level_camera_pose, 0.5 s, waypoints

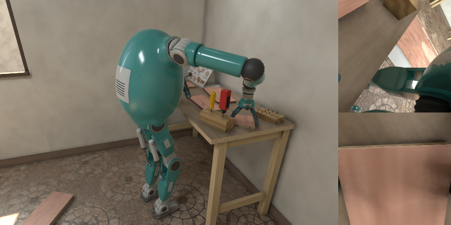R 442 547 1098, 0 100 -1, -98 0 22, 126, tips 0 -76 145, 12 74 146, -12 74 146. L 107 448 1358, 17 57 -80, -46 -67 -58, 126, tips 0 75 145, 12 -74 147, -12 -73 147. Base. Camera 1325, 0 41 91, 100 -1 0
R610637524500600499402500522126t500500500i500500500m500500500 L527612589517557420454433442126t500500500i500500500m500500500 B500500500

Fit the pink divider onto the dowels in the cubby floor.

R610637524500600499402500522103t500514500i500492500m500492500
